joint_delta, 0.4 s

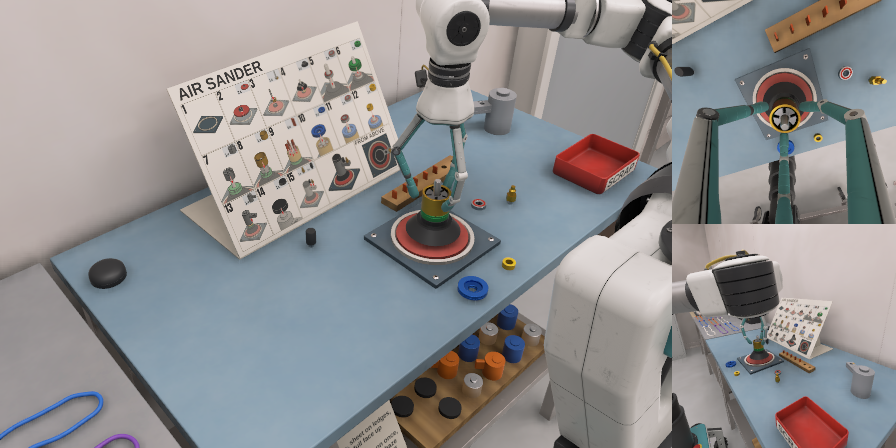R joints 103 53 -86 113 -82 98 20, 446 -173 104, 0 0 -100, -76 -65 0, 54, tips 0 -34 200, 29 17 200, -29 17 200. Torso joints 281. Base. Camera -90 494 705, 60 -51 -62, -65 -76 -1

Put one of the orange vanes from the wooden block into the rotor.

R546484525456544550469487t500509500i492495500m508495500
